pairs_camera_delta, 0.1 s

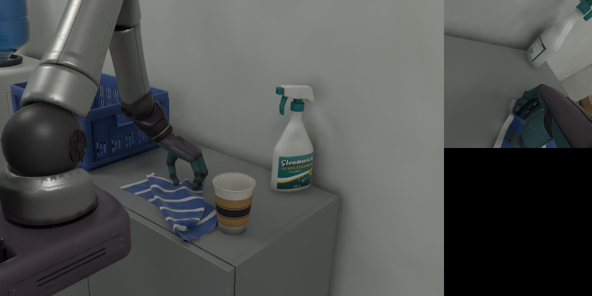R -91 83 1212, -3 93 37, 100 3 -1, 33, tips 15 23 125, 21 71 125, 4 70 125, -12 71 121, -28 74 110. Camera 544, 2 -93 -37

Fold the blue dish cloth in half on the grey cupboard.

position x=-1 y=+2 z=+0 rotation rx=-0.2 ry=-0.1 rz=+0.2 grip=-9 thumb thumb_x=+0 thumb_y=+5 thumb_z=+0 index index_x=+0 index_y=-5 index_z=+0 middle middle_x=+0 middle_y=-5 middle_z=+0 ring ring_x=+0 ring_y=-5 ring_z=+0 little little_x=+0 little_y=-4 little_z=+0
